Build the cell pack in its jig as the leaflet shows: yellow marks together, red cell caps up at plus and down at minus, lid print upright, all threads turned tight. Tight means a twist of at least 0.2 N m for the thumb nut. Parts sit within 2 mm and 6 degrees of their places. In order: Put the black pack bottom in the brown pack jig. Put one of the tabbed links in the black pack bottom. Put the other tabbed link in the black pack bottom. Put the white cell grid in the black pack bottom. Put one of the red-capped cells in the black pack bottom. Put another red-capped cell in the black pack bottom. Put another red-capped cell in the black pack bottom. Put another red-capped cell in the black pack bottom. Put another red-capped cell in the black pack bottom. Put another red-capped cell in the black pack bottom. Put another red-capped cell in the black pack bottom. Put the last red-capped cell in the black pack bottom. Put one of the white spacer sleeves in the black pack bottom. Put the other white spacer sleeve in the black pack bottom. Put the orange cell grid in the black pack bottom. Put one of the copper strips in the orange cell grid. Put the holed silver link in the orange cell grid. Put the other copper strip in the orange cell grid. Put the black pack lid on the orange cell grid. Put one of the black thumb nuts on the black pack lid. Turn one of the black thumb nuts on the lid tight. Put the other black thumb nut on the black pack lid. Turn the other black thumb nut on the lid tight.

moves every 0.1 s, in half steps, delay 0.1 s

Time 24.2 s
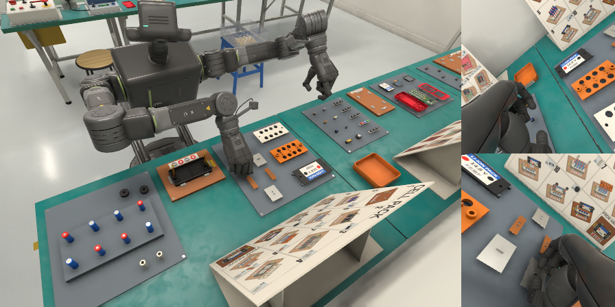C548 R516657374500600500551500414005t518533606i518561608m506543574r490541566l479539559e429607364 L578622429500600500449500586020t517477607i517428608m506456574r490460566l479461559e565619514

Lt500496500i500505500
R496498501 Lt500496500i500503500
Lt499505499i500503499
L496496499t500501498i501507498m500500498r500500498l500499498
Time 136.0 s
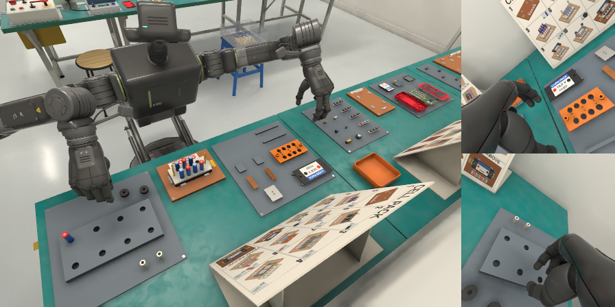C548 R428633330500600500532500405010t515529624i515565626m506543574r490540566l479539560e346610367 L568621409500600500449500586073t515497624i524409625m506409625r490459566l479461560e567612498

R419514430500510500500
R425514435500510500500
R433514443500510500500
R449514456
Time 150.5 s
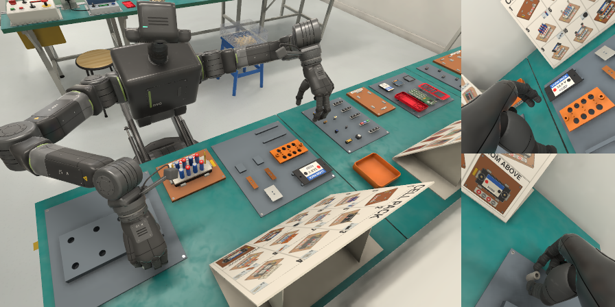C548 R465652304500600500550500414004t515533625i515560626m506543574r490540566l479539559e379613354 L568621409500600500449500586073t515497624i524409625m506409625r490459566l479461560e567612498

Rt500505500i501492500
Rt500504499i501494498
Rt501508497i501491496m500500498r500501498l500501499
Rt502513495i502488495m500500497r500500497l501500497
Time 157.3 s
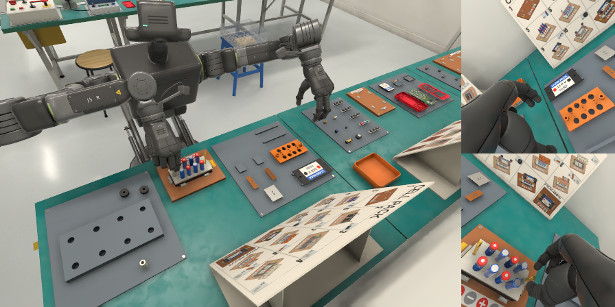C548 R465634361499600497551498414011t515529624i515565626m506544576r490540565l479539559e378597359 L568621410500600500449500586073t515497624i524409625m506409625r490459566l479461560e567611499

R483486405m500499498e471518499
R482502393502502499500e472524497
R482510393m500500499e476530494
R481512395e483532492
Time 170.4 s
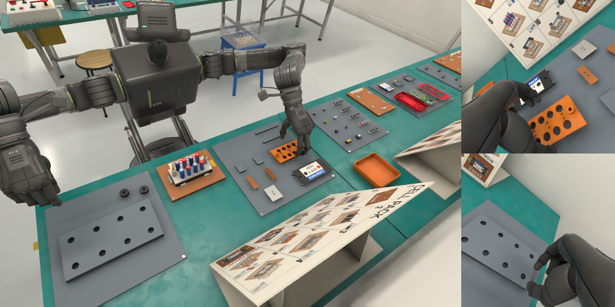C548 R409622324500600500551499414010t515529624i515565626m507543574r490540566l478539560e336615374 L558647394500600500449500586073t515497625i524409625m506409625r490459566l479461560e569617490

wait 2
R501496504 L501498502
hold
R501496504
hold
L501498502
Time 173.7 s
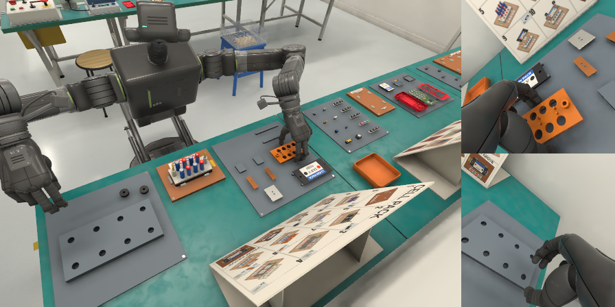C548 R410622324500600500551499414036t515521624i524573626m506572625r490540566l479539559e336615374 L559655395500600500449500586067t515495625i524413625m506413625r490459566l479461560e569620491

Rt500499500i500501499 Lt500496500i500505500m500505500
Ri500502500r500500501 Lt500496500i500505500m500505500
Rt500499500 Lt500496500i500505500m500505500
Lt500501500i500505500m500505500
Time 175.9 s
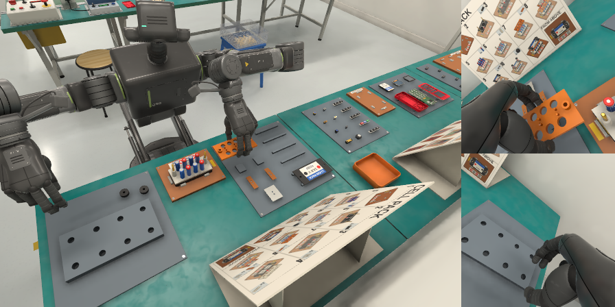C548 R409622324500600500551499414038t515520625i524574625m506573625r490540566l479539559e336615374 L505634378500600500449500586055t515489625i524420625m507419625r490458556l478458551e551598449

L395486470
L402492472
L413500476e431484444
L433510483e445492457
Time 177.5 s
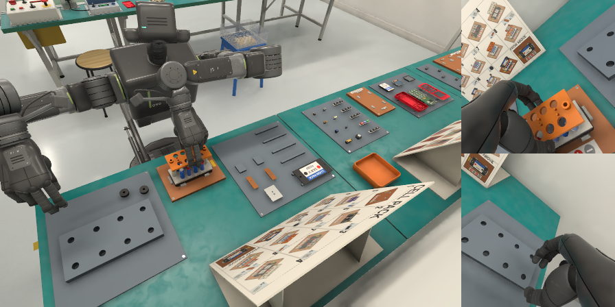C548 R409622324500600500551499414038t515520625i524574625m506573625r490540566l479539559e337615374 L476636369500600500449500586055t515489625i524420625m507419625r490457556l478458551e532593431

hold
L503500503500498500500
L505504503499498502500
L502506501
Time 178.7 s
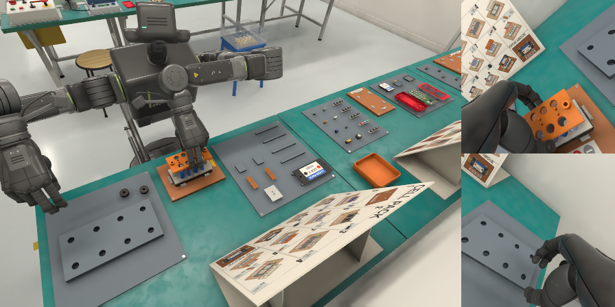C548 R409622324500600500551499414038t515520625i524574625m506573625r490540566l479539559e337615374 L477638369499600500449500586055t516489625i524420625m507419625r490457556l478458551e533595431

L499498502
hold
L501498504
hold
hold
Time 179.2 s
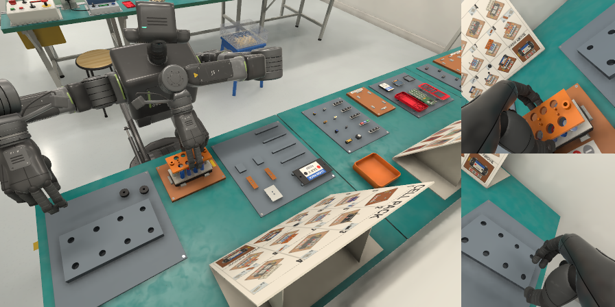C548 R409622324500600500551499414038t515520625i524574625m506573625r490540566l479539559e337615374 L477638369499600500449500586055t516489625i524420625m507419625r490457556l478458551e533595431

L501498502
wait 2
L501506502
L501512502500498500500
L501514502
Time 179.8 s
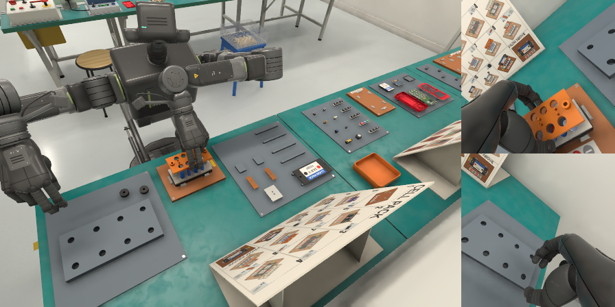C548 R409622324500600500551499414038t515520625i524574625m506573625r490540566l479539559e337615374 L477640369499600500448500586055t516489625i524420625m507419625r490457556l478458551e533596431

L501510502
L501506504
hold
L501500504
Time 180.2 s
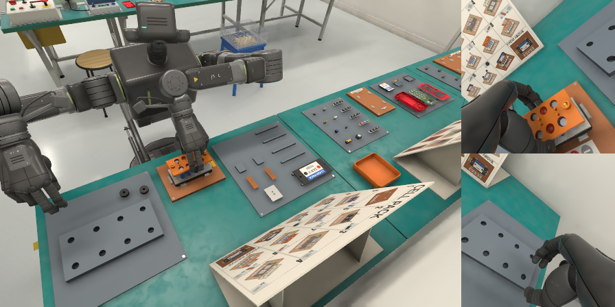C548 R409622324500600500551499414038t515520625i524574625m506573625r490540566l479539559e337615374 L477642369499600500448500585055t516489625i524420625m507419625r490457556l478458551e533596430

L501500502
L501500502
L501500504t500482498i498509499
hold
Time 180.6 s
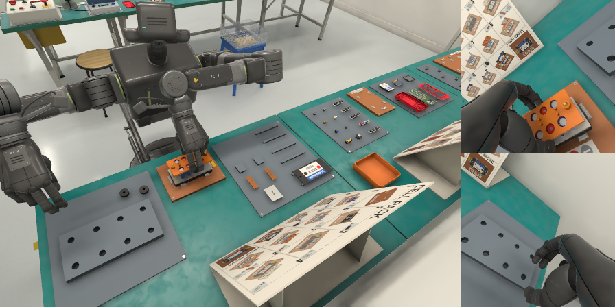C548 R409622324500600500551499414038t515520625i524574625m506573625r490540566l479539559e337615374 L477642369499600500448500585055t516489625i524420625m507419625r490457556l478458551e533597430

L501500502
hold
hold
hold
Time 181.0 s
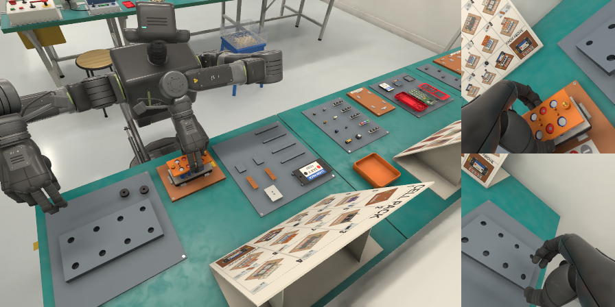C548 R409622324500600500551499414038t515520625i524574625m506573625r490540566l479539559e337615374 L477642369499600500448500585055t515489625i523420625m507419625r490457556l478458551e533597430

L501502504
L501506504
L501506504
L501504502
hold
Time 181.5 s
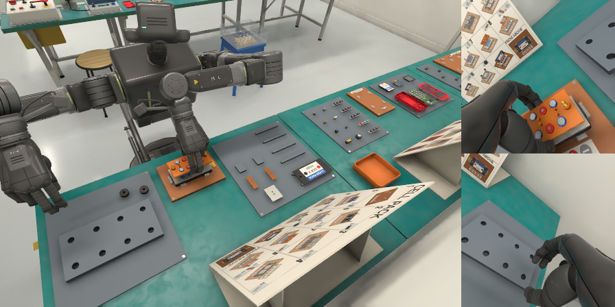C548 R409622324500600500551499414038t515520625i524574625m506573625r490540566l479539559e337615374 L477644369499600500448500585055t515489625i523420625m507419625r490457556l478458551e534597430

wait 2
Lt500491499i500505499m500504499
Lt500499500i500501500m500501500
Lt500501500i500499500m500499500
Lt500501500i500498500m500498500
L501498504t500501500i500498500m500498500
Lt500502500i500497500m500497500
Lt500507500i500492500m500492500r500501502l500502502
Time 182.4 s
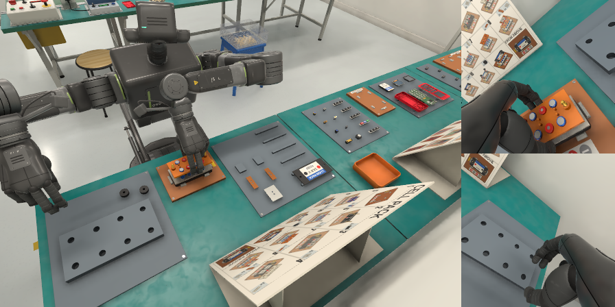C548 R409622324500600500551499414038t515520625i524574625m506573625r490540566l479539559e337615374 L477644369499600500448500585060t515492624i523417625m507417625r490457556l478458551e534598430

Lt500505500r500502506l501502503
Ll501502504
Ll500501505
L501490502r500500502
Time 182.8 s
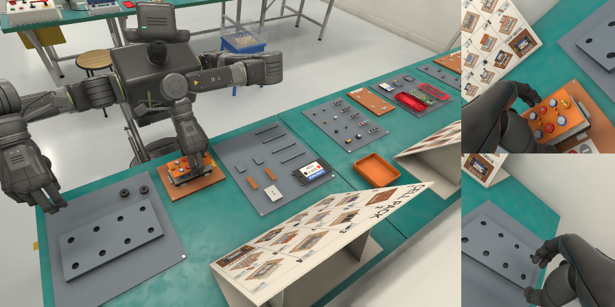C548 R409622324500600500551499414038t515520625i524574625m506573625r490540566l479539559e337615374 L477644369499600500448500585073t515497625i523410625m507409625r490459562l479461555e534598430

L501478502r500500502l500500503
L501466502r500500502
L501464504r500500502
L501470504r500500502l501500501
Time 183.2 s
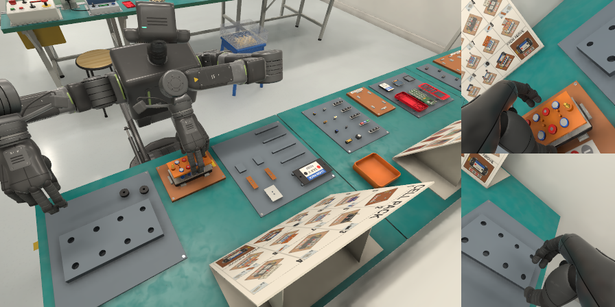C548 R409622324500600500551499414038t515520625i524574625m506573625r490540566l479539559e337615374 L477640369499600500448500585073t515497624i523410625m507409625r490459564l478461559e533596431

hold
L501494502
hold
hold
hold
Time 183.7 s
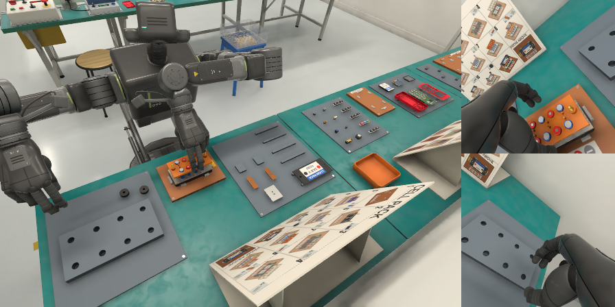C548 R409622324500600500551499414038t515520625i524574625m506573625r490540566l479539559e337615374 L477637369499600500448500585073t515497624i523410625m507409625r490459566l479461560e533595431

Lt500501500i499497500m499505499
Lt500506500i497492500m498522491
Lt500511500i494489500m499542470
Lt500512499i493490499m501538456
Lt500508498i495494498
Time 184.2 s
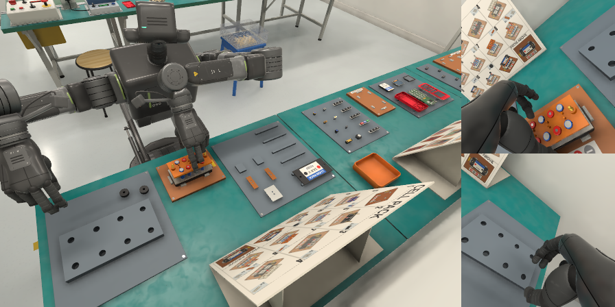C548 R409622324500600500551499414038t515520625i524574625m506573625r490540566l479539559e337615374 L477637369499600500448500585070t515507625i519398625m505445604r490459566l479461560e533595431

hold
Lm500502493
Lm500500495
hold
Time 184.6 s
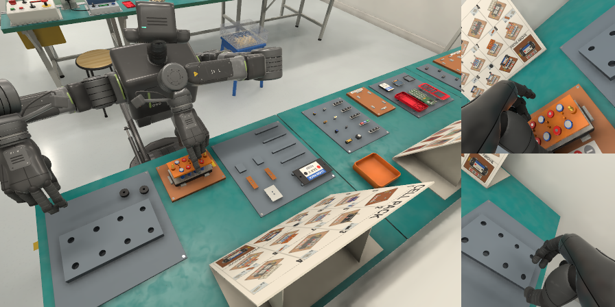C548 R409622324500600500551499414038t515520625i524574625m506573625r490540566l479539559e337615374 L477637369499600500448500585071t515512623i515395624m506457577r490459566l479461560e533595431

hold
L518478499t500489502i500512502
L538462496t500484501i500517499
L568462492t500484497i500515495e536494534
L590480489500502500500t500488491i500512488e547508537
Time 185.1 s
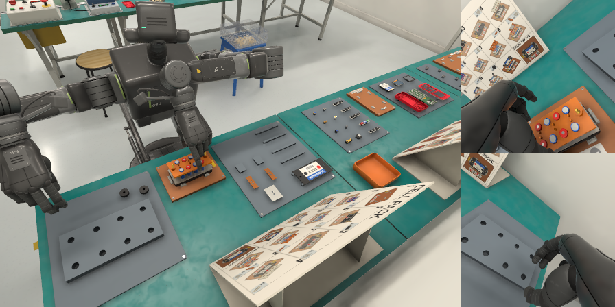C548 R409622324500600500551499414038t515520625i524574625m506573625r490540566l479539559e337615374 L480634368499600500448500585056t515502624i515407625m506456574r490459566l479461560e535594433

L604496485t501488484i501510485e554518541
L606510484t501491495i500502501
L602520485499500498500t499501499i499500499
L598528486t500500497i500500498
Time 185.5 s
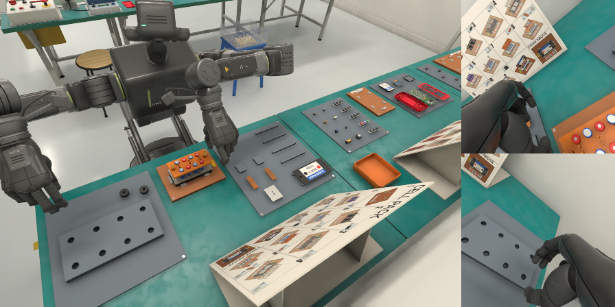C548 R410622324500600500551499414038t515520625i524574625m506573625r490540566l479539559e336614374 L502633365499600500449499586032t516485613i515419616m506456574r490459566l479461560e547598442

L594538488t500497496i501506495m500500499r500500499l500500499
L586546490500502500500t500501498i500500498m499500500r500501500l499500500
L570554492t500501501i500499500m499500500l500500501
L550554495t500497500i500503499m500500498r500500499l500500499e521530515
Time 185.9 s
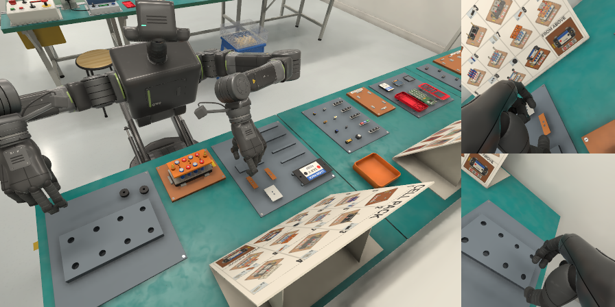C548 R409622324500600500551499414038t515520625i524574625m506573625r490540566l479539559e336615374 L520641362500600501449499586032t516486611i515422611m506456574r490460565l478461559e554607448

L527546499t500499498i500499500m501500500r500500501l501500500
L513536501t500497499i500503499m501500499r500500499l500500499
L502518501t500494499i501506498m500500497r500500497l501500498
Lt500491499i501509497r500500497
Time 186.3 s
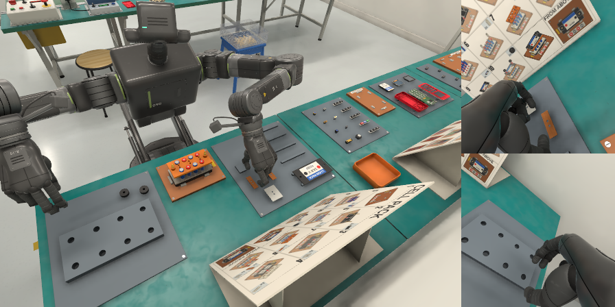C548 R409622324500600500551499414038t515520625i524574625m506573625r490540566l479539559e336615374 L525650361500600500450499586030t516484610i516422610m506456573r490460565l479461559e556610449

Lt500503500i500497500m500500502r500500502l500500501
Lt500506498i499493499r500500502
Lr500500502
L501506502r500500501
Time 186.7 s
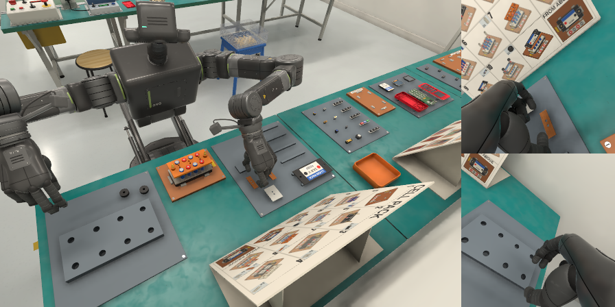C548 R409622324500600500551499414038t515520625i524574625m506573625r490540566l479539559e336615374 L525651361500600500449500586027t516482609i516424609m506456573r490460565l479461559e556610449

L501518502
L501526502
L501524502
L501520504
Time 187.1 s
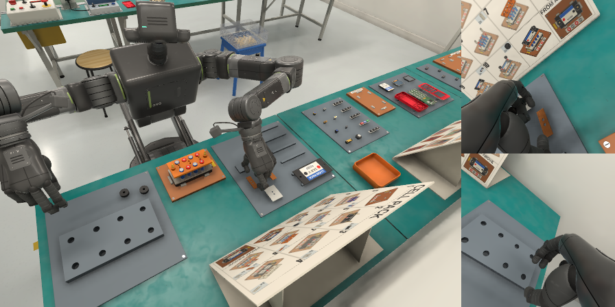C548 R409622324500600500551499414038t515520625i524574625m506573625r490540566l479539559e336615374 L525655361500600500449500586031t516484607i516422608m506456574r490460566l478461559e557613449

L501518504
L501514502
hold
hold
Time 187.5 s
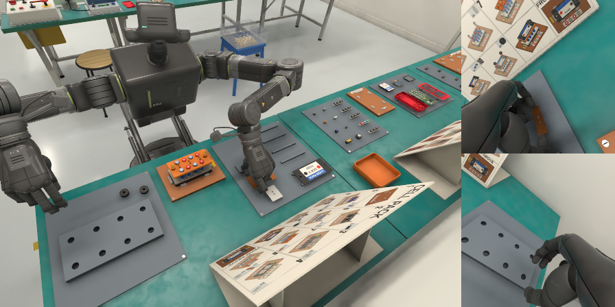C548 R409622324500600500551499414038t515520625i524574625m506573625r490540566l479539559e336615374 L525658361500600500449500586031t516484607i516422608m506456574r490460566l478461559e557614449

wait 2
Lt500498499i500503500
Lt501496499i501505500
Li501505500
Lt500499500i500501500
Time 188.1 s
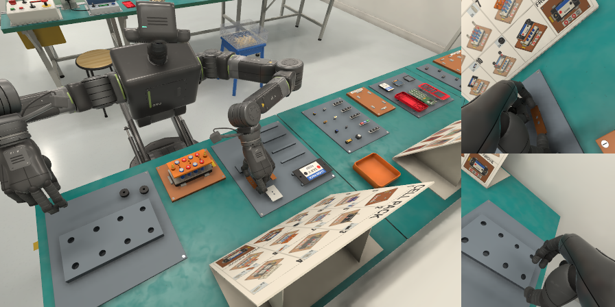C548 R409622324500600500551499414038t515520625i524574625m506573625r490540566l479539559e336615374 L525658361500600500449500586027t516483607i516425608m506456574r490460566l478461559e557614449

Lt500497499i500502499m500500498r500499498l500500499
Lt500496500i500503499m500500497r500500497l501500497
L501498504t500496499i500504499m500500497r500500497
L501490504m500500497r500500497l501499497
L501478504m500500497r500500497
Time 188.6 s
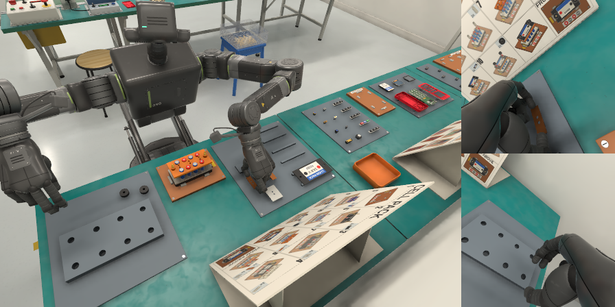C548 R409622324500600500551499414038t515520625i524574625m506573625r490540566l479539559e336615374 L525658361500600500449500586026t516481606i516425607m506456571r490460563l479461557e557614449

L499466502m500500497r500500497l500500498
L492458502m500500497r500500497l500500498
L472446503e485468490
L450436505m500500497r500499498l500499498e473458478
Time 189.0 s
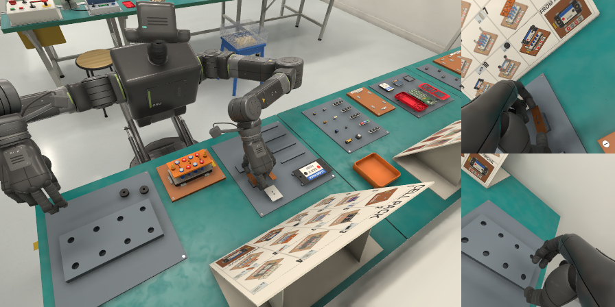C548 R409622324500600500551499414038t515520625i524574625m506573625r490540566l479539559e336615374 L524652361500600500449500586025t516481606i516425607m506456567r490460559l479460554e556610448

L425436507e465456470
L411448509
L404458511i501504499r499498499l500499500
L402470512500498500500
